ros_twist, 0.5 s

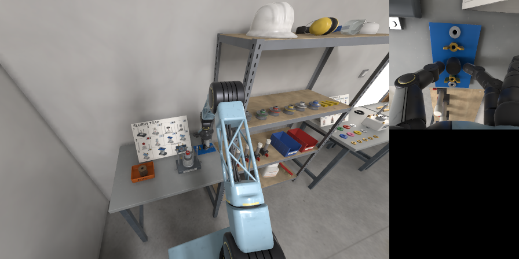R 794 -134 850, 0 0 -100, 100 0 0, 37, tips 0 -32 176, 30 119 162, 0 29 178, -30 125 157. Camera 23 179 1657, 76 -22 -61, -28 -96 0

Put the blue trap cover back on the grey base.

twist: {linear: {x: 0.000, y: -0.001, z: -0.009}, angular: {x: 0.00, y: 0.00, z: 0.00}}
gripper: {position: 0.011}
thumb: {thumb_x: 0.000, thumb_y: 0.035, thumb_z: -0.014}
index: {index_x: 0.000, index_y: -0.020, index_z: 0.018}
middle: {middle_x: 0.000, middle_y: -0.055, middle_z: -0.022}
ring: {ring_x: 0.000, ring_y: -0.014, ring_z: 0.011}
